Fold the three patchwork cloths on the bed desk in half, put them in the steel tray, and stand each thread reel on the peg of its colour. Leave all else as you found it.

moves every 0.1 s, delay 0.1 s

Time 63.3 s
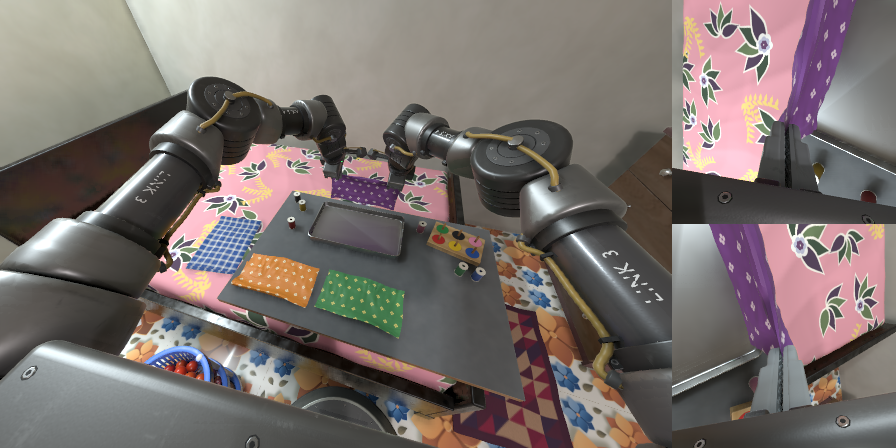C547 R550617405514587548524450583002e562544316 L502617419514587548476550417002e455539340 E512547

R500514499 L501514499
R500525497 L500525497
R500532494499500500500 L499531494
R497534486498500500500 L497533486498500500500
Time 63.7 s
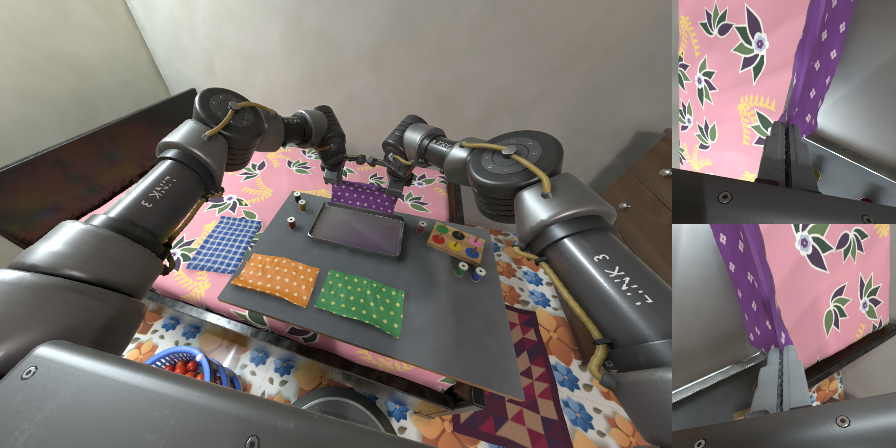C547 R550626404514587548524450583002e563549316 L502627417514587548476550417002e454544341 E512547

R493532477497500501500 L494531478497500500500
R491528470496500501500 L491529471496500501500
R491525467495500502500 L490525467495500501500e481509503
R490525466494500502500 L490525466494500502500e483510502
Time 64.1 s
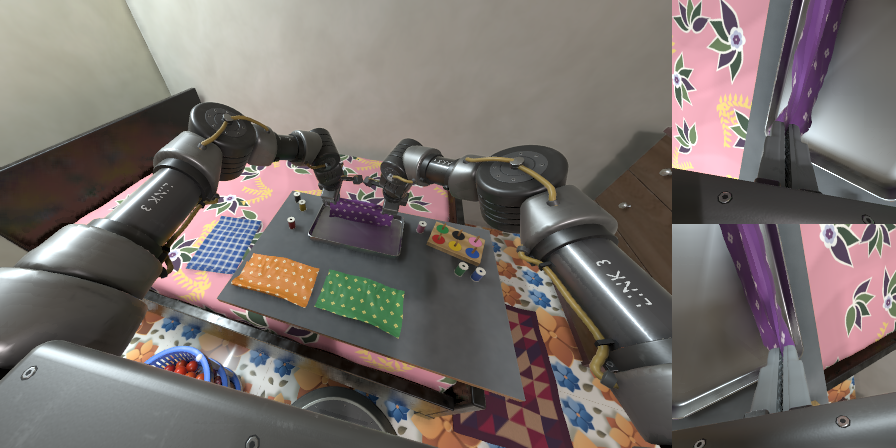C547 R547639393513589543525455586002e569553316 L499639406513589543475545414002e448549342 E512547

R490528467494500502500 L490528467494500502500
R491531470494500501500e504512499 L491531470495499502500
R492531473495499501500e503513499 L492532473495499501500
R493530476496499501500e502514499 L493530477496500501500
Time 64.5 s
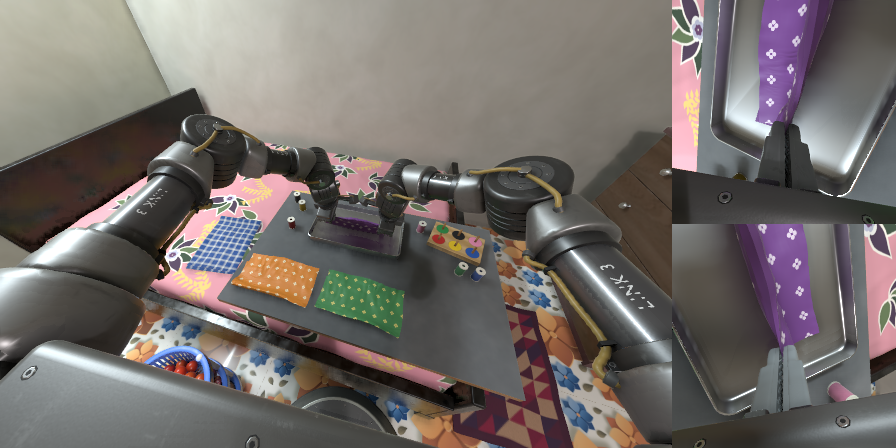C547 R543651380511593536526463589002e572558316 L496651394510593536475538411002e443554342 E512547

R495527481497500501514 L494527482497501501514
R497519488 L496519488498500501500
R498512493 L498511493
R499505497499500500500 L500504497
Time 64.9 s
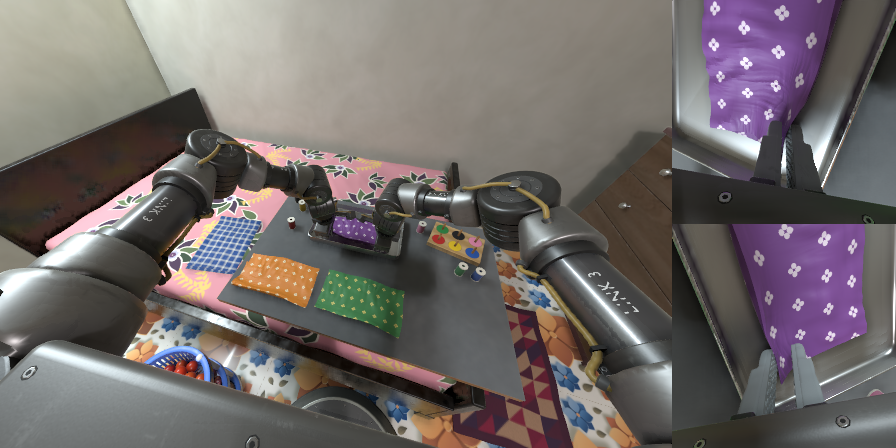C547 R541660374510594533526465590016e573563315 L494660388509594533474534410016e442560342 E512547

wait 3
L500500500
hold
hold
R499493499 L499493499
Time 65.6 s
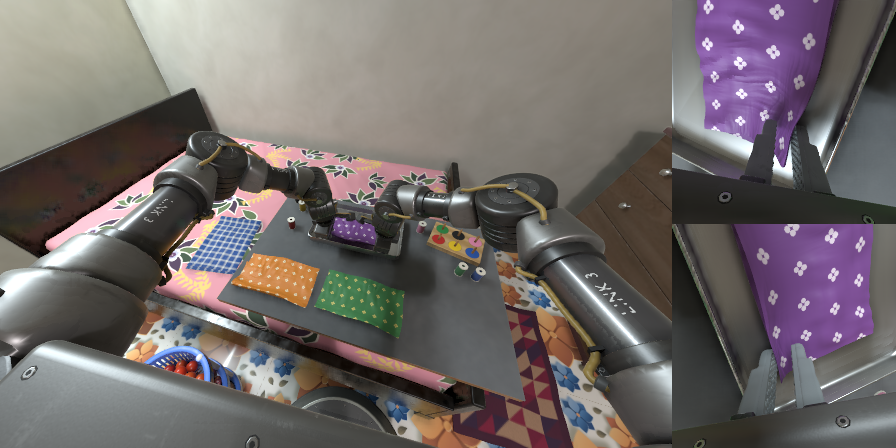C547 R541661374510594533526466590016e572563315 L494661388509594533474534410016e442560342 E512547

R499485497 L499485497
R499473494 L499473494499500500500
R499466489499500500500 L498466490
R499467480498500501500 L499467480498501501500
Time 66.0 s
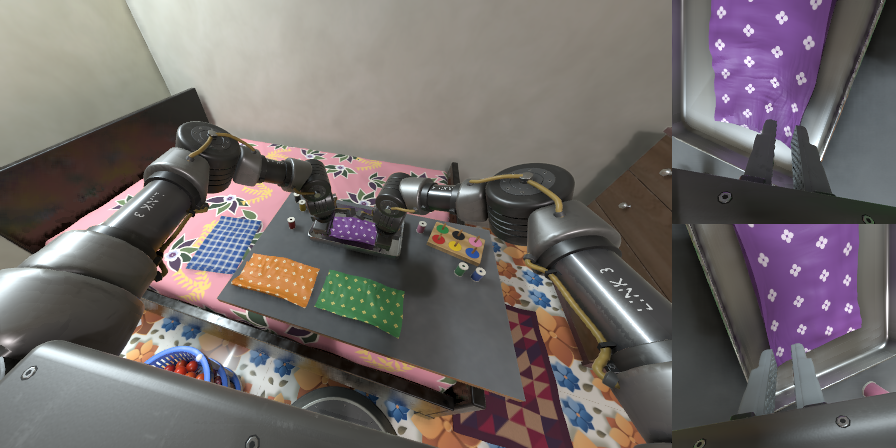C547 R541651371510594532526466590016e576556315 L494651385510594532474534410016e439553342 E512547

R498475468496500502500 L498475469496501501500e492475499
R498485456494501502500e518483497 L499485457493501502500e497484499
R497493446492501502500e518489496 L499492447492501503500e496487499
R497497441491501503500e516494496 L499496442491501503500e499493500
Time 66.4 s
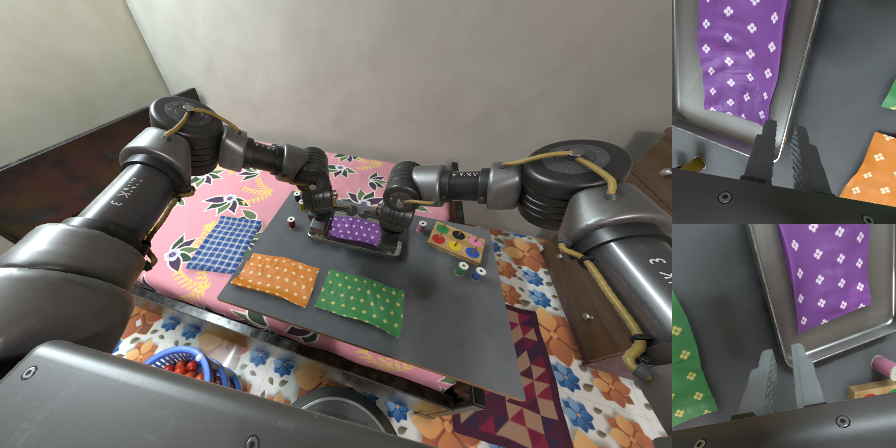C547 R540643354507596525528474592016e584548314 L493643369508597525472526408016e436545342 E512547

R497497440491501503506 L498497441491501503506e501494500
R497500440491501503500 L498501441491501503500e504499500
R496504441491501502516e509502498 L498504442491501503519e507501500
R496510442491502502500e506505499 L498510443491501503500e512506500
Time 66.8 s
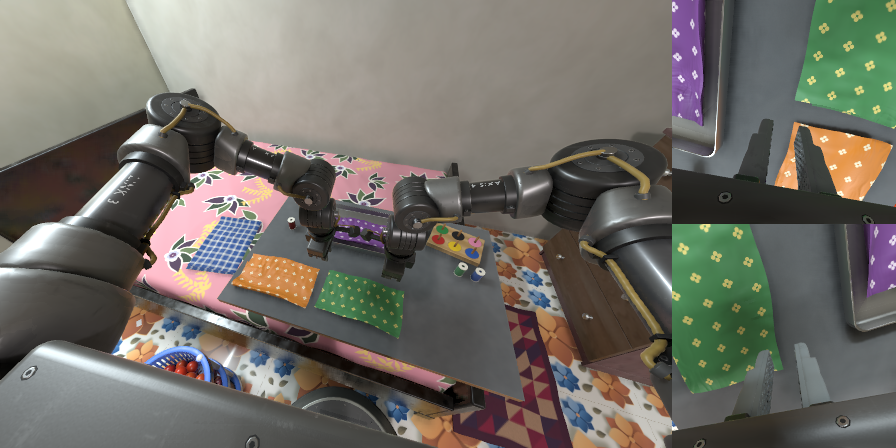C547 R539643330504599514530486594036e590548313 L492643345504599513470514406036e437544342 E512547

R496514443491501503514e504510499 L498514443491501503514
R496515446491501503500 L498515448492501502500
R497514453492501502500 L499513455493501502500
R498510469495501501500 L500509469495501502500
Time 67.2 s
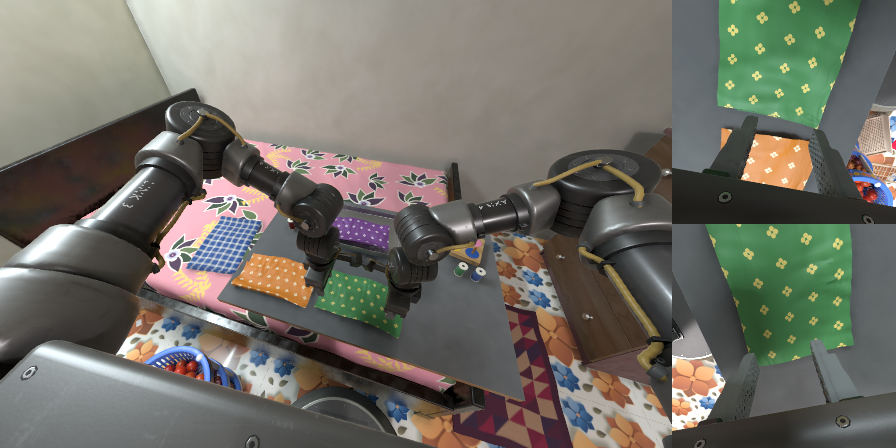C547 R537649308500600503532497595050e591554313 L492649323501600502468503405050e443549342 E512547

R499505482497500501500 L500505483497500501500
L500502493
R500501498
L500500500
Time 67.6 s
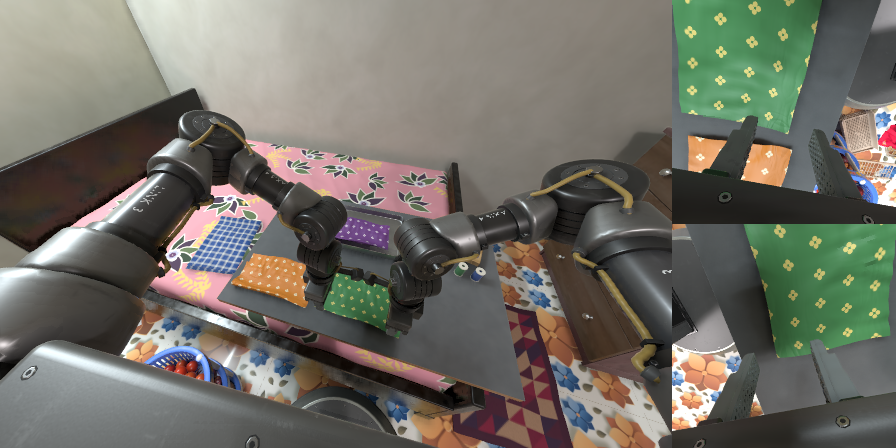C547 R537650303499600500532500595050e591555313 L492650318500600500468500405050e445551342 E512547

hold
hold
R501508499 L500508501
R502517499 L500517501
R503525499500499499500 L499526501500499500500
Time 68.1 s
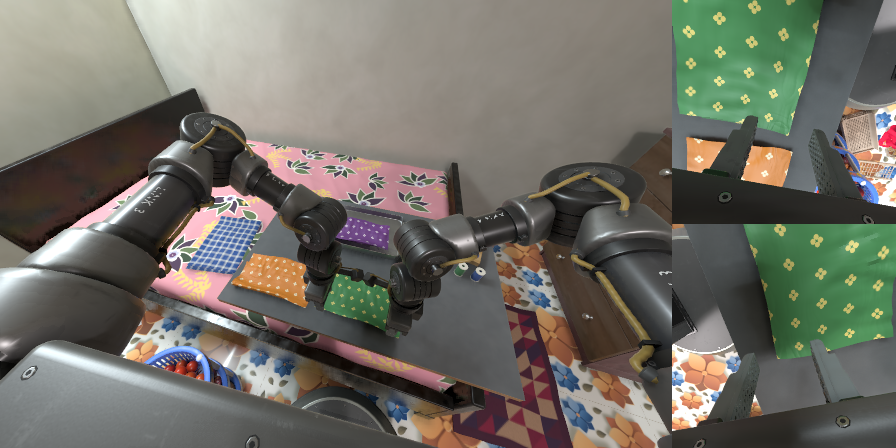C547 R538654303499600500532500595050e592559313 L492653319500600500468500405050e445554343 E512547

R504527499 L499528500
R502524499 L500525500
R500517499 L500518500
R500510498 L499510499
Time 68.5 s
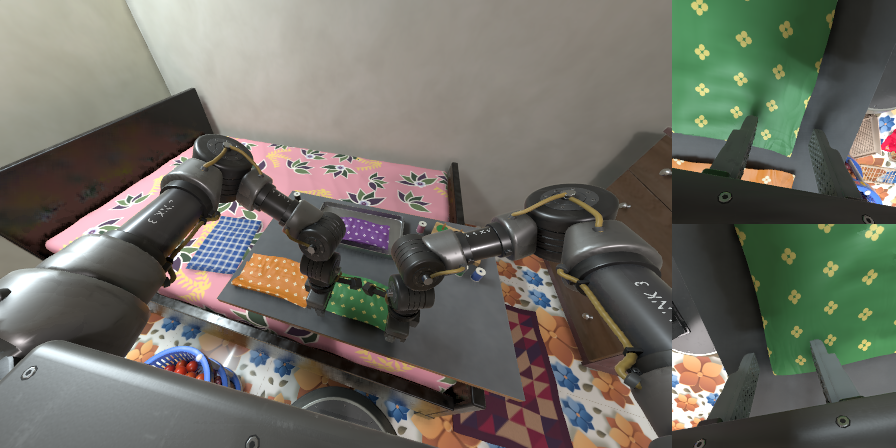C547 R538663303500600500531500595050e591567312 L492664319500600500469500405050e445563342 E512547

R500504498500500500486 L499504497500500500486
R499503497
R499503497499500500474 L499503497499500500474
R499502496 L499503495
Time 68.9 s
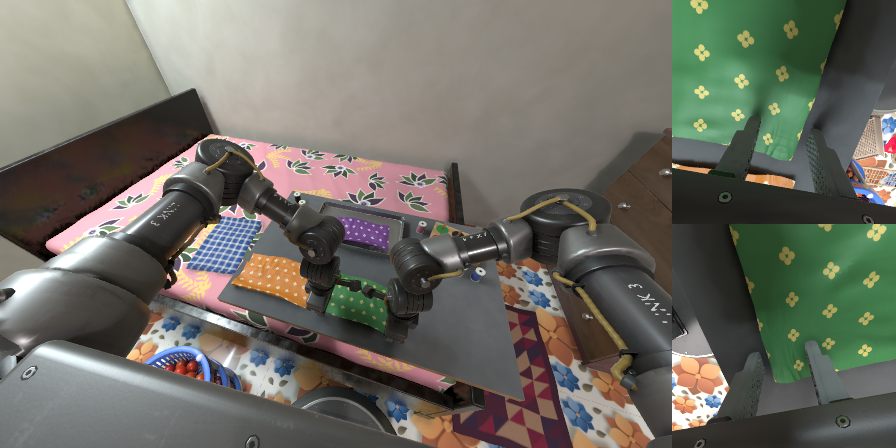C547 R538664303501600501531499595026e591567312 L492664319501600501469501405031e445563342 E512547

R499502495499500501490 L498503494498500501490e503500500
R499503495499500501490 L498503495499500501490
R499503496499500500492 L498503496499500501490
R499502496499500500493 L499503497499500500492
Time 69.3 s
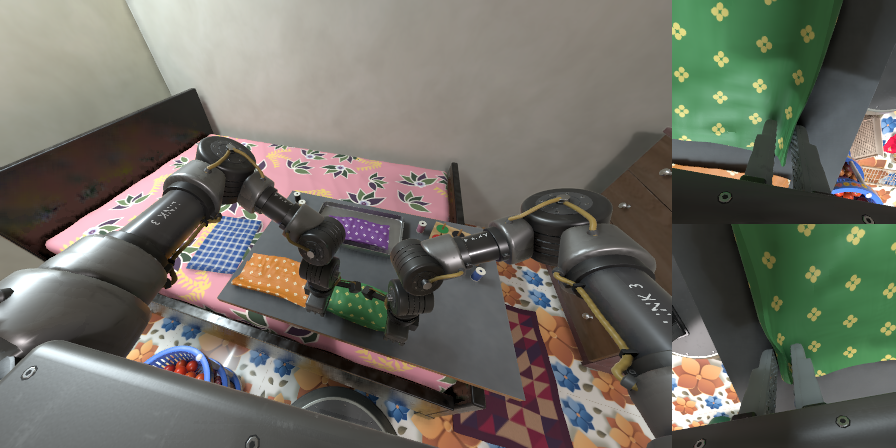C547 R538664302500600501531499595008e591568312 L491663318500600501469501405012e446562342 E512547

R500503498499500500500 L499504497498500500494
R500503499499500500495 L499504499
hold
hold
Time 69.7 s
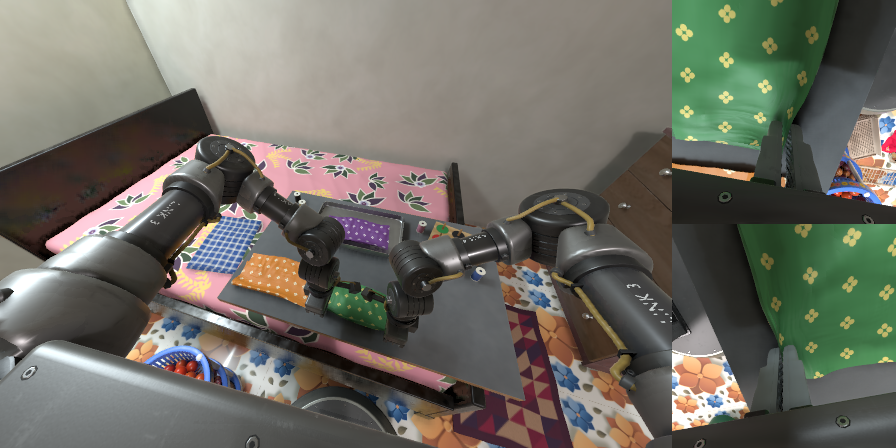C547 R538664301500600501531499595002e591568312 L491663317501600500469500405006e445562342 E512547

R501495502500500500500e498492501 L500497502500500500500
R501485506501500499500 L500487505502500500490
R501469511503501499500 L501472511504500499500
R502457514505501498500e496459504 L501459514505501498500
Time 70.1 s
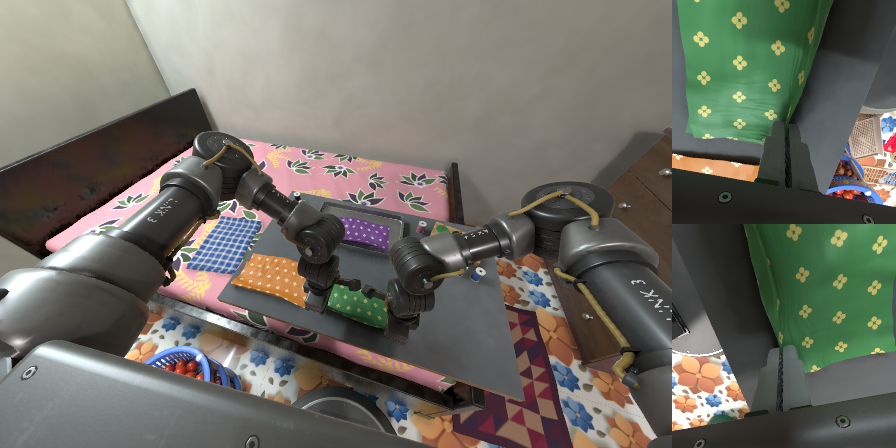C547 R538655303501600504531496595002e590561312 L491655319502600504469504405002e445557342 E512547

R503450519506501498500e493443502 L502450519506501498500
R503450524506500498500e493440498 L503450523506501498500
R504453531506500498500 L504452530506500498500
R505456536506500498500 L505456535506500498500
